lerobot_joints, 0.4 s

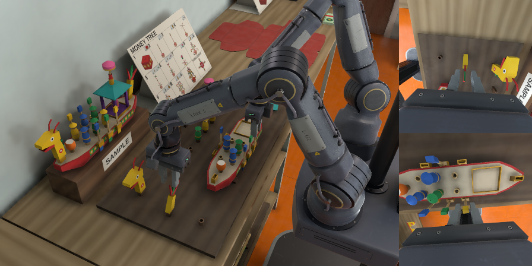R joints -27 32 7 115 -28 49 54, 355 -38 904, -1 -1 -100, 0 -100 1, 22. L joints -12 30 -27 92 -8 56 82, 487 302 929, 0 0 -100, 100 0 0, 25. Torso joints 488. Base. Camera 81 943 1746, 33 -68 -65, -90 -44 0
{"right_j1.pos": -27.0, "right_j2.pos": 31.8, "right_j3.pos": 6.5, "right_j4.pos": 115.2, "right_j5.pos": -27.7, "right_j6.pos": 48.7, "right_j7.pos": 54.1, "right_grip.pos": 20, "left_j1.pos": -11.8, "left_j2.pos": 30.0, "left_j3.pos": -26.8, "left_j4.pos": 92.4, "left_j5.pos": -7.8, "left_j6.pos": 56.1, "left_j7.pos": 82.5, "left_grip.pos": 23, "t1.pos": 487.8, "forward.pos": 0.0, "left.pos": 0.0, "turn_left.pos": 0.0}

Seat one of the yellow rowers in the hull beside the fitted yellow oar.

{"right_j1.pos": -27.2, "right_j2.pos": 29.4, "right_j3.pos": 7.4, "right_j4.pos": 114.1, "right_j5.pos": -26.2, "right_j6.pos": 52.1, "right_j7.pos": 53.1, "right_grip.pos": 20, "left_j1.pos": -11.8, "left_j2.pos": 30.0, "left_j3.pos": -26.8, "left_j4.pos": 92.5, "left_j5.pos": -7.8, "left_j6.pos": 56.1, "left_j7.pos": 82.5, "left_grip.pos": 23, "t1.pos": 487.8, "forward.pos": 0.3, "left.pos": 0.1, "turn_left.pos": 0.0}
